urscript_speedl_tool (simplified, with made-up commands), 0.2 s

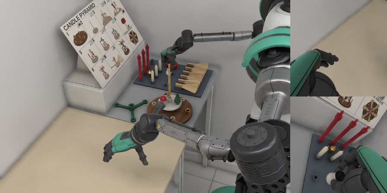R 61 971 1431, 0 100 0, -69 1 72, 5, tips 15 32 124, 16 61 126, 7 43 67, -10 40 60, -21 40 54. L -102 848 754, 1 100 0, 94 -1 -35, 96, tips 15 12 123, 21 -106 124, 4 -106 125, -13 -107 122, -28 -104 102. Base. Camera 1075, -3 62 78, 100 6 0

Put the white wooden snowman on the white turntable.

right: speedl(in_tool([0.178, -0.161, -0.118, -0.02, -0.01, -0.84]), a=5)
right: rq_move(255)
right: set_thumb([0.000, 0.000, 0.000])
right: set_index([0.000, 0.000, 0.000])
right: set_middle([0.000, 0.000, 0.000])
right: set_ring([0.000, 0.004, -0.007])
right: set_little([0.000, 0.000, 0.000])
left: speedl(in_tool([0.000, 0.000, 0.000, 0.00, 0.00, 0.00]), a=5)
left: rq_move(0)
left: set_thumb([0.000, 0.000, 0.000])
left: set_index([0.000, 0.000, 0.000])
left: set_middle([0.000, 0.000, 0.000])
left: set_ring([0.000, 0.000, 0.000])
left: set_little([0.000, 0.000, 0.000])
set_base([0.000, 0.000, 0.00])
